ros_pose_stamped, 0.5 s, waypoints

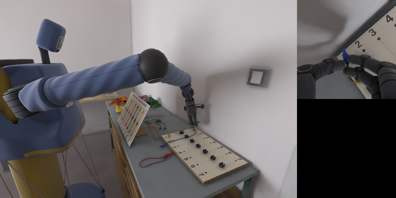R 982 -5 91, 34 16 -93, -45 -84 -31, 0, tips 0 -14 159, 15 12 161, -15 3 159. Base. Camera 519 -889 566, 13 95 -29, 99 -14 -1
pose: {position: {x: 0.9824, y: -0.0054, z: 0.0907}, orientation: {x: -0.947, y: 0.257, z: -0.148, w: 0.122}}
gripper: {position: 0.0000}
thumb: {thumb_x: 0.0000, thumb_y: -0.0136, thumb_z: 0.1590}
index: {index_x: 0.0152, index_y: 0.0123, index_z: 0.1606}
middle: {middle_x: -0.0152, middle_y: 0.0031, middle_z: 0.1593}
base: {forward: 0.0000, left: 0.0000, turn_left: 0.000}

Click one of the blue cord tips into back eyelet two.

pose: {position: {x: 0.9738, y: 0.0037, z: 0.0790}, orientation: {x: -0.828, y: 0.523, z: -0.054, w: 0.195}}
thumb: {thumb_x: 0.0000, thumb_y: -0.0111, thumb_z: 0.1578}
index: {index_x: 0.0152, index_y: 0.0093, index_z: 0.1593}
middle: {middle_x: -0.0152, middle_y: 0.0038, middle_z: 0.1594}
base: {forward: -0.0001, left: 0.0006, turn_left: -0.001}
